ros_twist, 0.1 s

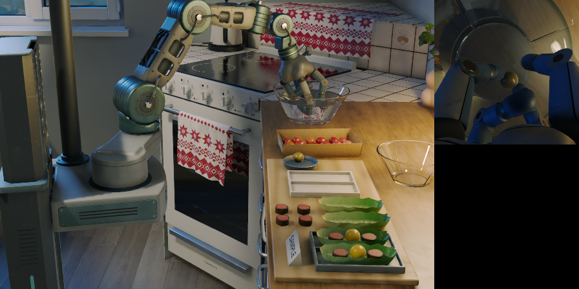R 646 270 55, 38 -3 -93, -9 -100 0, 23, tips 0 -19 157, 39 0 158, 0 23 159, 23 0 98. Base. Camera 14 -1456 566, 19 92 -33, 98 -20 0

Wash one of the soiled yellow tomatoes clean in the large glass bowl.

twist: {linear: {x: 0.091, y: 0.065, z: 0.002}, angular: {x: 0.00, y: 0.00, z: 0.00}}
gripper: {position: 0.008}
thumb: {thumb_x: 0.000, thumb_y: 0.000, thumb_z: 0.000}
index: {index_x: 0.000, index_y: 0.000, index_z: 0.000}
middle: {middle_x: 0.000, middle_y: 0.000, middle_z: 0.000}
ring: {ring_x: 0.000, ring_y: 0.000, ring_z: 0.000}
cmd_vel: {linear: {x: 0.000, y: 0.000}, angular: {z: 0.00}}
